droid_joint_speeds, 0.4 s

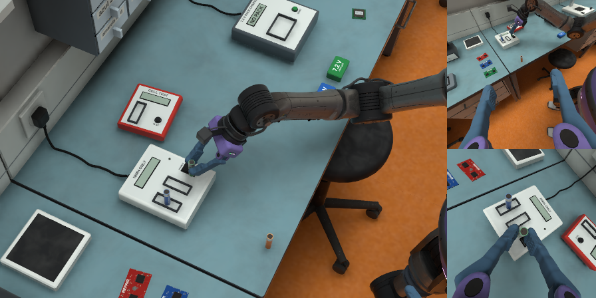R joints 22 33 -2 98 -150 78 7, 598 -419 102, 65 -1 -76, -1 -100 1, 12. L joints 46 41 -35 127 -96 69 1, 416 66 277, 20 -81 -55, -93 -34 17, 100. Torso joints 291. Camera 833 337 1374, -20 -51 -84, -95 32 3

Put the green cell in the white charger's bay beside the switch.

[0.07, -0.03, -0.05, -0.10, -0.03, -0.03, -0.01, 1.00, 0.00, 0.00, 0.00, 0.00, 0.00, 0.00, 0.00, 0.00, 0.000]
